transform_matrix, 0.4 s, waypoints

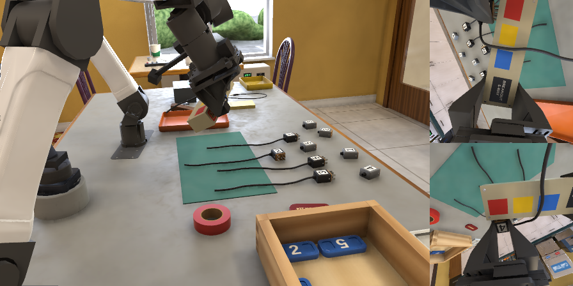R 296 136 141, 49 15 -86, 15 96 25, 24. L 294 251 147, 42 -25 -87, -80 36 -49, 52. Camera 332 -541 342, -6 92 -38, 100 4 -5
right matrix: -0.861 0.145 0.487 0.296 0.246 0.958 0.150 0.136 -0.445 0.249 -0.860 0.141; gripper: 0.024
left matrix: -0.437 -0.796 0.420 0.294 -0.898 0.360 -0.252 0.251 0.049 -0.487 -0.872 0.147; gripper: 0.052

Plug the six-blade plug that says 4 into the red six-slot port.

right matrix: -0.812 0.131 0.568 0.289 0.313 0.920 0.237 0.149 -0.492 0.370 -0.788 0.147; gripper: 0.014
left matrix: -0.450 -0.724 0.523 0.286 -0.887 0.430 -0.168 0.263 -0.104 -0.540 -0.836 0.166; gripper: 0.042
